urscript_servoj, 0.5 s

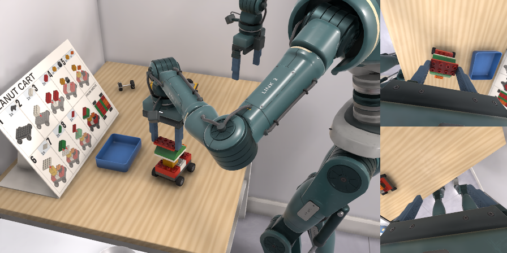R joints 121 -5 -134 107 -62 42 -94, 353 14 214, 0 0 -100, 0 -100 0, 110. L joints 12 63 -22 111 62 -92 127, 370 375 143, 0 1 -100, 99 16 0, 63. Torso joints 467. Base. Camera -220 1039 840, 49 -64 -59, -79 -61 1
servoj([2.1187, -0.0786, -2.3371, 1.8720, -1.0848, 0.7264, -1.6393]) # right
rq_move(0) # right
servoj([0.2037, 1.0921, -0.3777, 1.9358, 1.0766, -1.6140, 2.2230]) # left
rq_move(110) # left
set_torso([0.467])
set_base([0.000, 0.000, 0.0000])

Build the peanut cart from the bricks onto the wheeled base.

servoj([0.2248, 1.0589, -0.4026, 1.9431, 1.0502, -1.6316, 2.2461]) # left
rq_move(137) # left
